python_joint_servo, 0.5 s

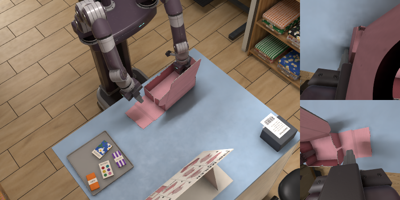R joints 13 33 12 105 44 27 -54, 488 -216 119, 22 27 -94, 6 -96 -26, 0. L joints -14 50 8 103 -11 14 29, 469 94 17, 10 2 -99, 8 -100 -1, 13. Torso joints 724. Base. Camera 1338 -719 1584, -46 31 -83, 63 77 -7
right.servo_j([0.225, 0.576, 0.212, 1.838, 0.764, 0.467, -0.936])
right.gripper.move(0.000)
left.servo_j([-0.252, 0.879, 0.134, 1.790, -0.185, 0.251, 0.512])
left.gripper.move(0.013)
torso.move(0.724)
base.move(0.000, 0.000, 0.000)

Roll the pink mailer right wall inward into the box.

right.servo_j([0.581, 0.763, 0.307, 1.596, 1.069, 0.779, -1.441])
left.servo_j([-0.235, 0.778, 0.108, 1.846, -0.065, 0.314, 0.379])
left.gripper.move(0.007)
